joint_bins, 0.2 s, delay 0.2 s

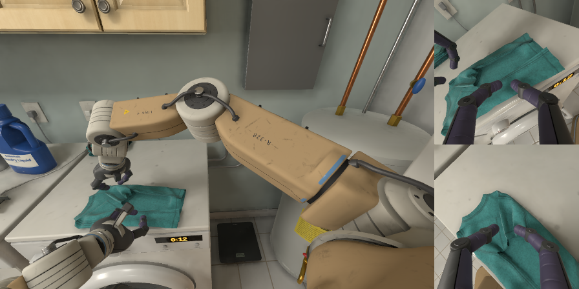R joints 108 1 -119 57 -54 5 -116, 624 -116 87, 50 7 -87, -2 -100 -9, 23, tips 0 -20 146, 0 20 147. L joints 46 -2 -53 90 -37 -54 119, 476 -125 59, 55 -62 -56, -83 -38 -40, 13, tips 0 15 146, 0 -15 147. Torso joints 456. Base. Head -45 31. Camera 90 -64 498, 60 -60 -52, -70 -71 0

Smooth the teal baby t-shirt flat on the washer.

130 124 121 138 126 121 119 47 128 128 128 128 128 128 128 128 128 128 128 128 128 27 128 128 128 128 128 128 128 128 128 128 128 128
